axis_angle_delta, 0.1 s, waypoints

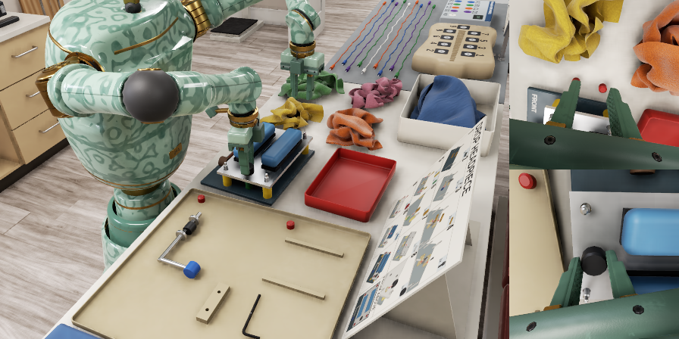R 412 -54 81, 0 0 -100, -18 98 0, 30. L 433 258 132, -1 1 -100, 100 -5 -1, 34. Base. Camera 881 -894 737, -39 72 -57, 90 44 -6

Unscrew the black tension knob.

right rotation: -0.22 0.25 -0.94 0.5; gripper: 4.0
left position: 0.0 0.0 -0.1; rotation: 0.23 0.09 -0.97 0.8
base: 0.0 0.0 0.0
